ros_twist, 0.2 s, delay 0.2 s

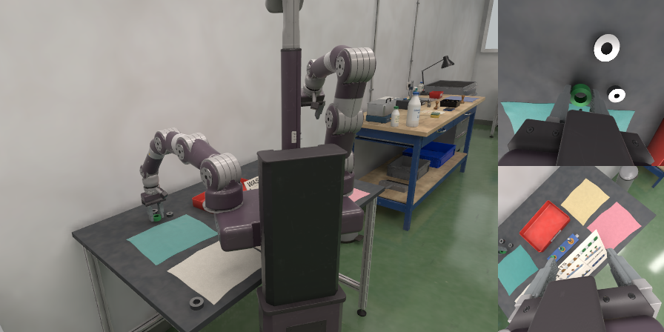R 351 -188 468, 54 0 -84, 0 -100 0, 94. L 518 452 26, 0 -1 -100, 45 -89 1, 38. Base. Camera -941 287 761, 92 -17 -34, -20 -98 -4

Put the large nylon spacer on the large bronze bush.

right_twist: {linear: {x: 0.000, y: 0.000, z: 0.000}, angular: {x: 0.00, y: 0.00, z: 0.00}}
right_gripper: {position: 0.094}
left_twist: {linear: {x: -0.056, y: -0.107, z: 0.129}, angular: {x: 0.01, y: 0.01, z: -0.11}}
left_gripper: {position: 0.033}
cmd_vel: {linear: {x: 0.000, y: 0.000}, angular: {z: 0.00}}
